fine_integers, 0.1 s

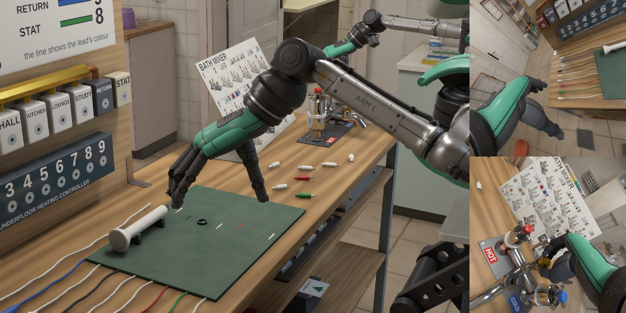R 554 -576 161, 17 -11 -98, 87 49 9, 22, tips 15 27 125, 24 64 125, 6 64 126, -10 40 66, -21 39 60. L 312 494 273, 1 0 -100, -88 -47 -1, 96, tips 15 12 123, 21 -106 124, 4 -106 125, -13 -107 122, -28 -104 102. Base. Camera -101 1195 648, 45 -81 -36, -88 -48 0
55351,-57639,16141,14908,25375,-146,2192,1503,2714,12475,2406,6386,12532,637,6427,12567,-977,4007,6625,-2130,3872,5953,31173,49356,27343,-26938,16076,-125,9600,1503,1198,12309,2110,-10567,12423,399,-10621,12529,-1255,-10690,12154,-2814,-10438,10221,0,0,0

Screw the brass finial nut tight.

55326,-57669,16079,15678,24911,-236,461,1704,4614,11975,2306,5886,12332,637,5827,12267,-977,4007,6325,-2030,3872,5653,31187,49360,27342,-26939,16076,-126,9600,1503,1197,12309,2111,-10564,12424,399,-10617,12531,-1255,-10692,12153,-2813,-10436,10223,3,0,-1
